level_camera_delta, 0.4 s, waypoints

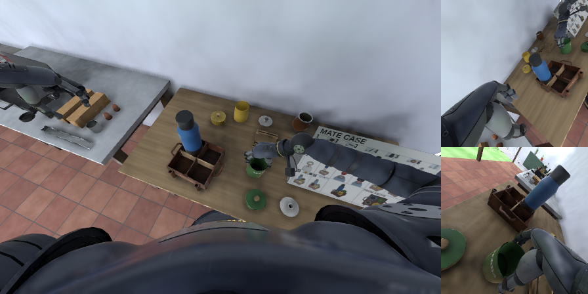R 165 611 270, 0 100 0, -95 0 31, 81, tips 15 -9 124, 24 87 125, 6 88 125, -10 40 66, -21 39 59. L -422 305 304, 1 100 0, -71 1 -70, 56, tips 15 -11 125, 24 -82 125, 6 -82 125, -10 -40 66, -21 -40 59. Base. Head -5 60. Camera 706, 0 87 50, 100 0 0

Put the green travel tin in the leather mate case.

R500499500501500500481t500517503i500492500m500492499r500500497l500500497 L500500501500500500501t501500500i499499500m499501500l500500500 B500500501
